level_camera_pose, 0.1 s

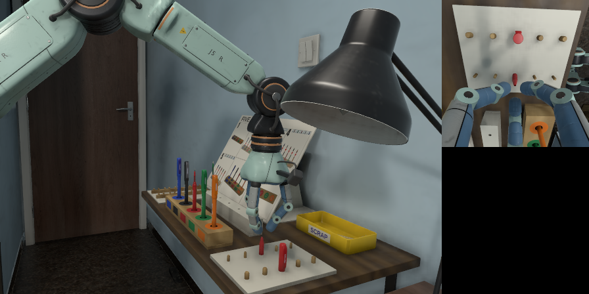R 88 239 637, -1 100 0, -100 -1 4, 16, tips 0 -16 146, 14 8 146, -14 8 146. Base. Camera 309, 0 13 99, 100 -2 0
R522560409499600500400499504016t500500500i500500500m500500500 B500500500

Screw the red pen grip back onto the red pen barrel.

R522562409499600500400499504016i500499500
